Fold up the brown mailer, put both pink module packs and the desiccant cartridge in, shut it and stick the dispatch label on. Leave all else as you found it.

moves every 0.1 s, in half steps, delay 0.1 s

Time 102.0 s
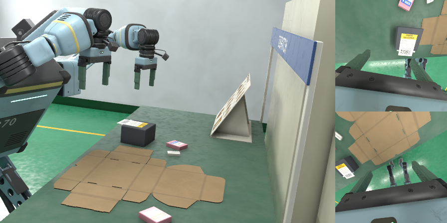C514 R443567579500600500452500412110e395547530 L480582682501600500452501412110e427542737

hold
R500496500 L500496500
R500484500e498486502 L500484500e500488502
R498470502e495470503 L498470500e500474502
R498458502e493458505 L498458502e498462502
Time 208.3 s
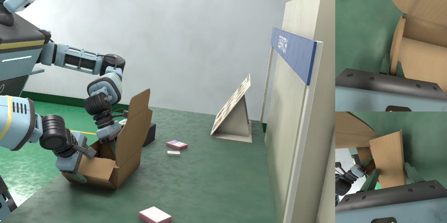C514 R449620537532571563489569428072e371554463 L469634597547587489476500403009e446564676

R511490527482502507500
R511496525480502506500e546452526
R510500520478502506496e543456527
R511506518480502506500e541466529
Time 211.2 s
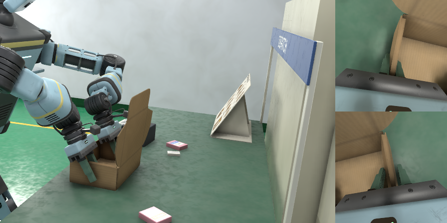C514 R455632542549586490476502403031e402543488 L469634597547587489476500403009e446564676

R505504497500500500496
R504502499
hold
R503504495498500502496
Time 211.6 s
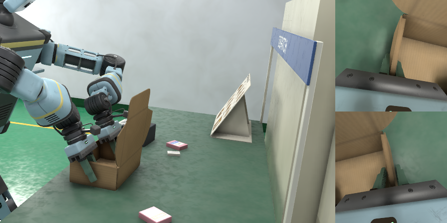C514 R455632542549586490476502403028e402543487 L469634597547587489476500403009e446564676

R498506479489500504500
R495508464480502506496
R497506473485502505500
R500508480
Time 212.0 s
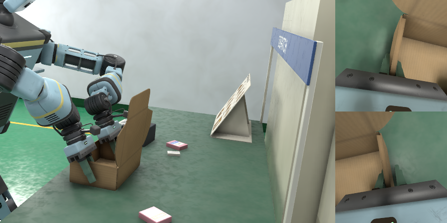C514 R454632539548586483477494403023e403542489 L469634597547587488475500403009e446564676

R500508480496502501500
R500510480496502501496
R502520482
R502534482
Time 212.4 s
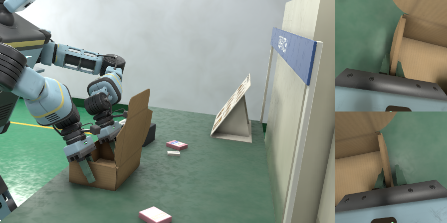C514 R454633539548586483477494403022e403542489 L469634596547588488475500403009e446564676

R502544482
R500546482495502503496
R500542482
R500540480493502503496
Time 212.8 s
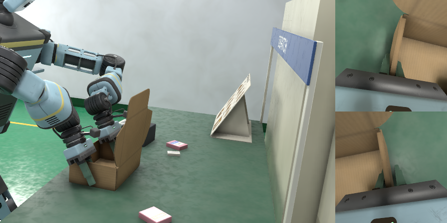C514 R454635539548586484477495403020e403544489 L469634596547588488475500403009e446564676

hold
hold
hold
R502538480494504501496
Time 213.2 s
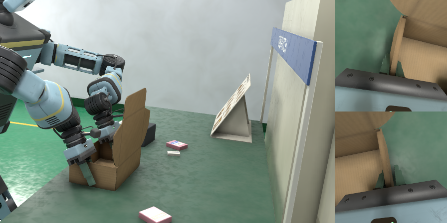C514 R454635539547587484477494403019e403544489 L469634596547588488475500403009e446564676

hold
R500538478
hold
R500538478492502500496
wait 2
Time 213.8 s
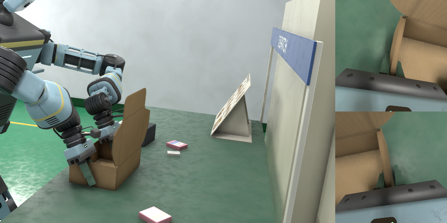C514 R454635540547587485478495403017e403544489 L469634596547588488475500403009e446564676

R500538478492504500500
R500538478492504500506
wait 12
R505522487502504498500
R505508495511504494523
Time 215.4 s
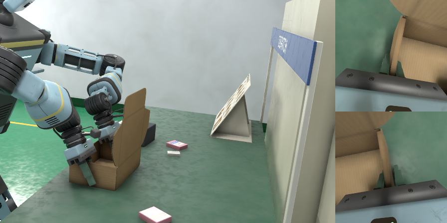C514 R454635540547587486478496403017e402544488 L469634596547588488475500403009e446564676

R506498499509504494500
R506496499
R508496502
hold
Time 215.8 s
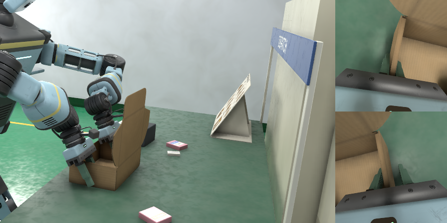C514 R454634540549587490476502403040e401545486 L469634596547588488475500403009e446564676

hold
R502504500
hold
hold
hold
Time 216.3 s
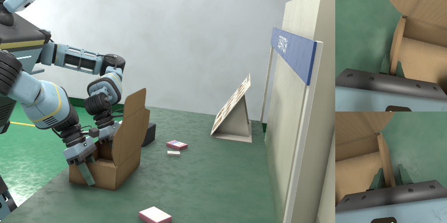C514 R454634540550586490476502403040e401545486 L469634596547588488475500403009e446564676

hold
hold
R504506501
hold
R502504500
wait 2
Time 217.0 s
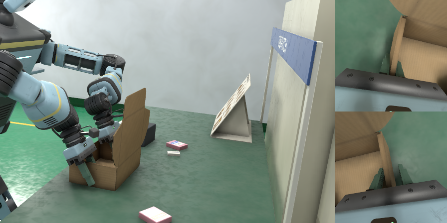C514 R454634540550586490476502403040e401545486 L469634596547588488475500403009e446564676

R504506499 L504522503500500498495
R502504500 L505512505
R491488502 L505510505
R479462504502500502500
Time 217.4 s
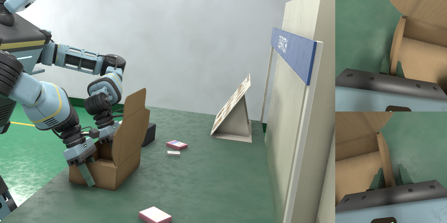C514 R454633540549586490476502403040e401544486 L469634597547588488475500403009e446564677

R467434503507508504500e476452479
R461412500517518508460e463442472
R469402483536536515500e437448448
R487404463551554521500
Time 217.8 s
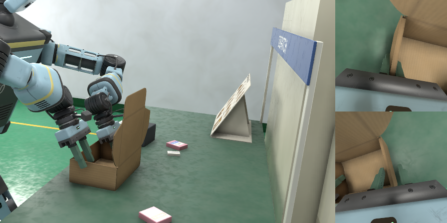C514 R446615539543590495461514409022e392533478 L469634597547588488475500403009e446564677

R521432435556558516500
R552462415554554507500
R569480404548552504500
R578486410543546501500
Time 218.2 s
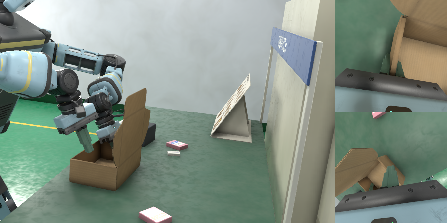C514 R455604522538591515428540444000e376536466 L469634597547588488475500403009e446564677

R592496441529532500500e515518505
R594504478513516498500e551506529
R552506515
R497504536500500500500
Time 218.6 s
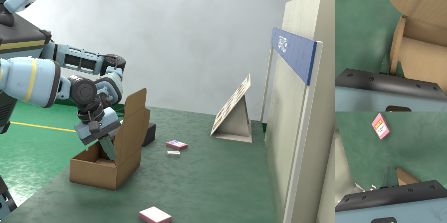C514 R471603516541588522420547462000e381539469 L469634597546588488475500403009e446564677

R460502537
R447502532
R448506536
R454506548500500500500
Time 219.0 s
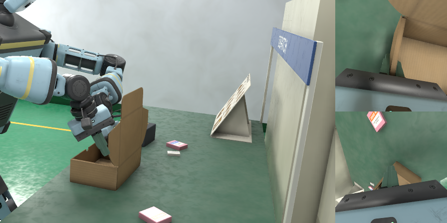C514 R461603523542588522420547462000e377538467 L469634597547588489476500403009e446564677

R466504558
R483500564e525486517
R501498566e539484528
R515498564e547486532
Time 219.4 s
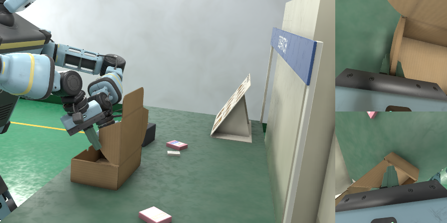C514 R456603535542588522420547462000e381535470 L469634597547588489476500403009e446564677

R526498554
R527500538
R509502506
R488502471
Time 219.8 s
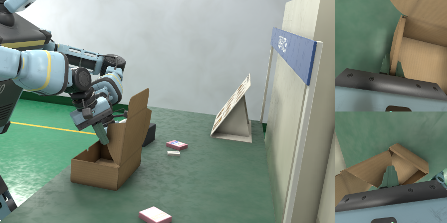C514 R460603543541588522420547462000e388534475 L469634597547588489476500403009e446564676

R475498434
R476494409498498500540 L502508500500502498531
R492502400492490500540e442510462 L500502498
R512516402484478501540e468506479 L498492498
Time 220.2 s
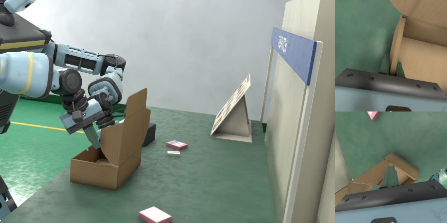C514 R456602525541589521422546458013e375536466 L469634597547588489476500403025e446564677

R525526417471462502540 L490478498
R530528435461450502540 L481458502e503474507
R527526446455444501540 L471432510500500500500e503456517
R527526448455442501534 L464412517501500504500e500448522
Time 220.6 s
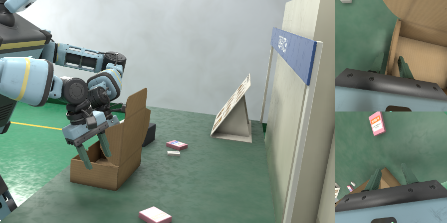C514 R462608509535593509442529424071e378537467 L465625598547588488475500403040e446559678

R527528446457444499500 L472396525502500509500e496440530
R528530442459450500500 L491398535504500511540e492440541
R527526448471464500500 L528440555502500509540e482464560
R523518460484480501500 L564484574501498506540e473490574
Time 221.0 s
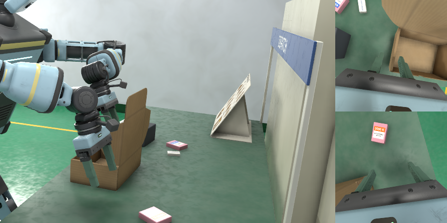C514 R468614497534594496474505404090e382538470 L464605606542590489475500403055e444548688

R512512480 L582508586501498506535e470504576
R503506495 L587512585503500507500e473506560
R498500498500500500500 L588512579503500507500e476506548
L591510572501498504500e484502527
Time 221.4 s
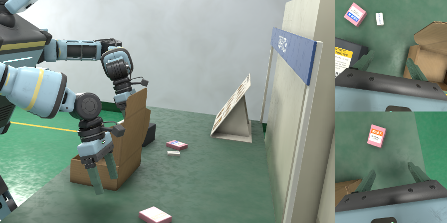C514 R469615495534594494477502403090e383538470 L482607624537592491475500403090e438548701

L593520564503498507500
L594522552
L575518534502500502500
L549514520
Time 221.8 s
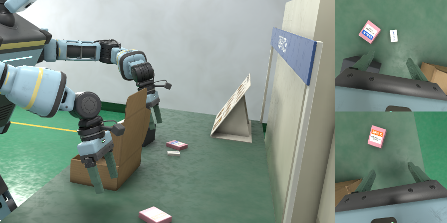C514 R469615495534594494477502403090e383539470 L501611635533594492476500403090e438551701

L525506509
L508502502
hold
hold
hold
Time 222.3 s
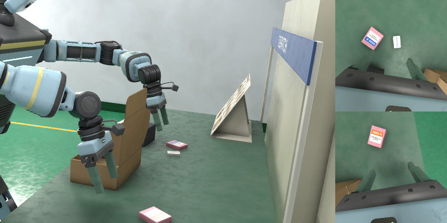C514 R469615495534594494477502403090e383538470 L505612637534594492476500403090e439551700

hold
R498500502
R498498502
hold
hold
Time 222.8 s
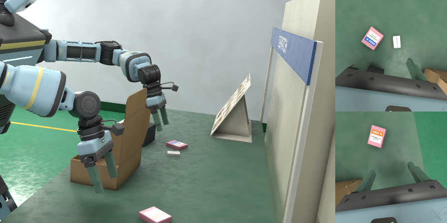C514 R469615495534594494477502403090e383538470 L504612636534594492476500403090e439551700

hold
B503500501
B514501506
B529501512
L506506499 B541502517
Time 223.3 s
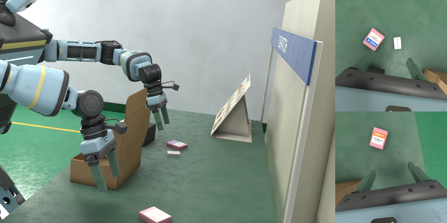C514 R476614496534594494479502402090e391538470 L508611639535594493478500402090e443551701

B544502518
B538502515
B522501509
hold
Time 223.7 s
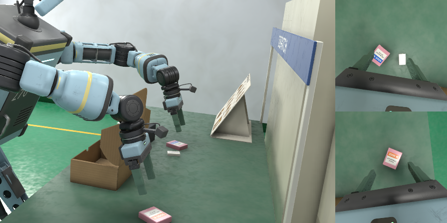C514 R498615500533594496483502401090e413538470 L525613643534594494482500402090e454551703

R490494500 L492494500
hold
hold
hold
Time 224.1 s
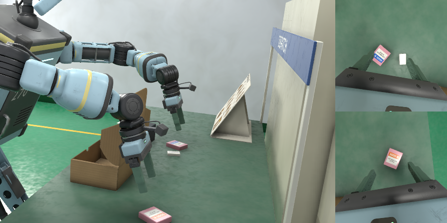C514 R496615500534594496483502401090e412538470 L523612643534594494482500402090e453551703

hold
hold
R502508498502510502497 L498508508504508509497
R509516496503520507500 L499518516509516518500
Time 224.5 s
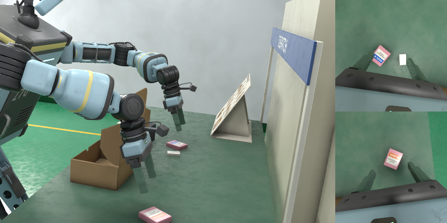C514 R496615500533594495480502402087e412539470 L523613644532595495480501402089e454551702

R513522495504536511500 L500524522514528531500
R513520497505550513500 L500524522520538543500
R513520497505554515500 L498522520521542549500
R511520494505552515500 L496520520521542547500
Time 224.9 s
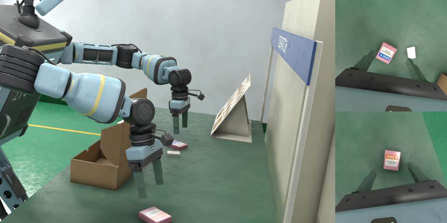C514 R499620499521597490449502414087e420541476 L523618649502600503455503411087e460553691

R511520494504542511500 L496520520517532536500
R509518496503528507500 L496518518511520525500
R506510499 L499510514506510511500
R502502500500504500500 L501502506502504502500
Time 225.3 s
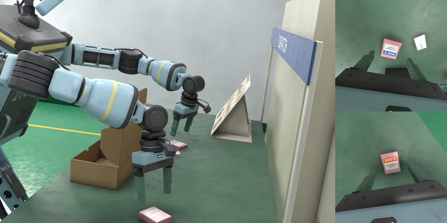C514 R501624498513598488431500428087e425544481 L522622652483598512440500420087e463556679

hold
R500500500
L500502500
hold
hold
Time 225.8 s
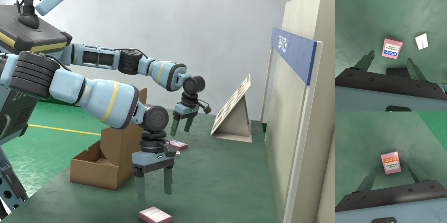C514 R501623498513598488431500428087e425544481 L522622652484598512439500421087e463556679

hold
R500520498 L498520502
R503538496 L495538503
R503548496 L495548503
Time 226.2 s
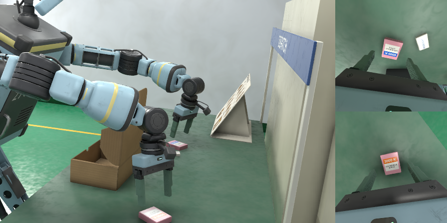C514 R501628497513598488431500428087e426546482 L521626653484598512439500421087e463558679

R502544498500502500497 L497544504500500500497
R502540498e510516510 L495540503e499514496
R503532496500500500497 L496532501500500500497
R500520498 L498518500500500500497
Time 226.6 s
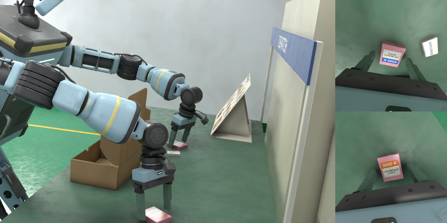C514 R502636497513598488430500428081e427550484 L521635653483598512439500421082e463562679

R500508500500500500497 L500506502500500500497
L502498500500500500497
R500498500500500500497 L500500500500500500497
L500500500500500500497
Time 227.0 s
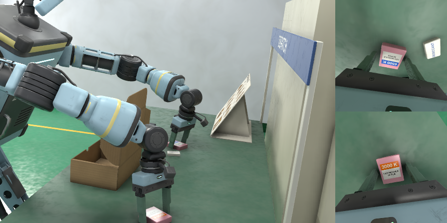C514 R502637497512598488430500428075e427551484 L521635653483598512439500421076e463562678

R500500500500500500497 L500500502500500500497
L500500500500500500497
R500500500500500500497 L500500500500500500497
L500500500500500500497
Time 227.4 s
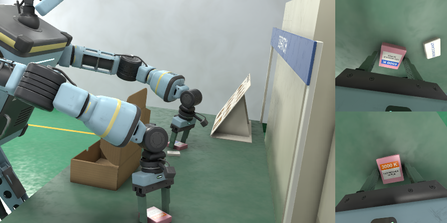C514 R502637497513598488430500428069e427551484 L521635653483598512439500421070e463562678

R500500500500500500497 L500500500500500500497
L500500500500500500497
R500500500500500500497 L500500500500500500497
L500500500500500500497
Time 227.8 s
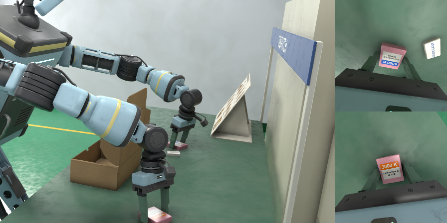C514 R502637497513598488430500428063e427551484 L521635653483598512439500421064e463562678

R500500500500500500497 L500500500500500500497
L500500500500500500497
R500500500500500500497 L500500500500500500497
L500500500500500500497
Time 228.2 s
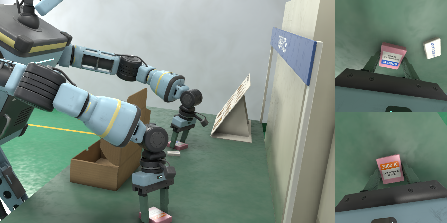C514 R502637497513598488430500428058e427551484 L521635653483598512439500421058e463562678

R500500500500500500497 L500500500500500500497
hold
L500500500500500500497
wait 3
R498476502 L502478498
R495452503 L503452496
R487434503 L496432491
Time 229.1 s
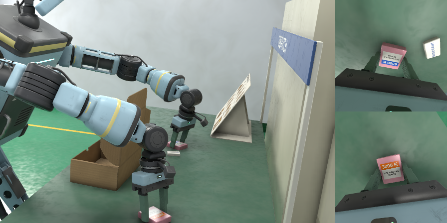C514 R502634497513598488430500428058e426548483 L521632653483598512439500421058e463560679

R468432506 L483426482500498498500
R435434509500496500500 L459424463498496498500e493454535
R401442513502494502500 L431426447499494496500e487452544
R384446517501492504500 L412430439497490493500e482458547
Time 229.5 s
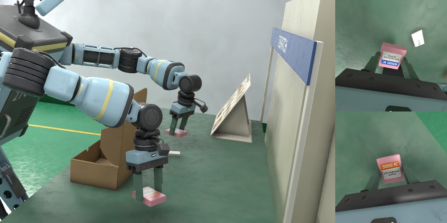C514 R492620499513598488432500427058e416538473 L515617647485598512441500420058e461551687

R381448521501488506500 L407434438494486491500
R382454529503484507500e425472456 L402446439492482490500e491484525
R384458538503482507500e432478464 L398456438492480488500e486478530
R388460547503480507500e444484474 L395464434493480486500e490472518
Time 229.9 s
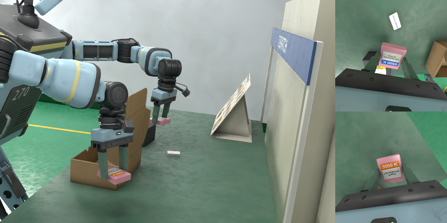C514 R466609504511599491439499421058e400532463 L494603634492599507450502413058e457545695

R390464559503480507500e457488483 L395474425493478486500e501482496
R399468573503478507500e479486494 L410484412492478488500e515488468
R411476586501476504500e505482507 L425494399492480488500e525488440
R437482599502474500500e539470528 L448500385492482490500e532490413
